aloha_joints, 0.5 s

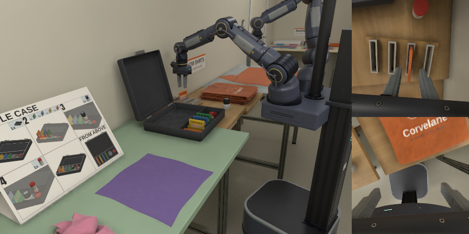R joints -44 19 -10 110 -15 63 42, 349 -49 223, 0 0 -100, 0 -100 0, 110. L joints -3 56 -18 54 -6 69 91, 633 277 106, 0 0 -100, 99 10 0, 31. Torso joints 569. Base. Camera -459 1364 514, 68 -63 -37, -69 -72 -4
[-0.056, 0.980, -0.314, 0.941, -0.097, 1.201, 1.587, 0.28, -0.764, 0.337, -0.169, 1.919, -0.260, 1.106, 0.741, 1.00, 0.569, 0.000, 0.000, 0.000]

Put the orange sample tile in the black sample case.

[-0.036, 1.036, -0.314, 0.967, -0.089, 1.118, 1.596, 0.28, -0.764, 0.337, -0.169, 1.919, -0.260, 1.106, 0.742, 1.00, 0.569, 0.000, 0.000, 0.000]
